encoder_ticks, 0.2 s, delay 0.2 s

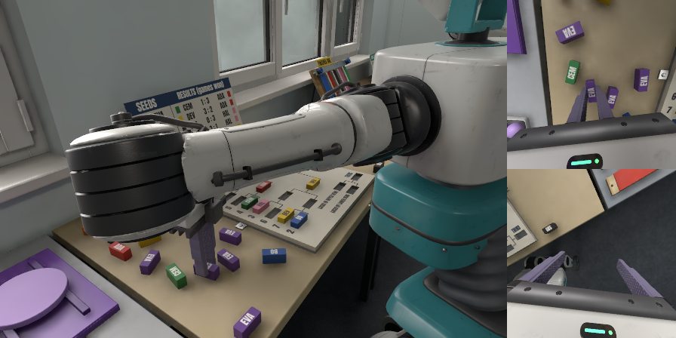R joints 102 88 -85 117 -82 105 -138, 340 -419 175, 0 0 -100, -19 -98 0, 128. L joints 64 104 -82 132 82 -73 66, 261 424 24, 0 0 -100, 60 -80 0, 20. Torso joints 309. Base. Camera -248 570 488, 80 -42 -43, -48 -88 -4
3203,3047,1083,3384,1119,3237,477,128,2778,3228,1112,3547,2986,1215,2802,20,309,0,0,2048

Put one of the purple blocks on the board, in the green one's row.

3203,3048,1083,3384,1119,3237,477,128,2863,3149,1205,3521,3073,1061,2692,0,309,0,0,2048
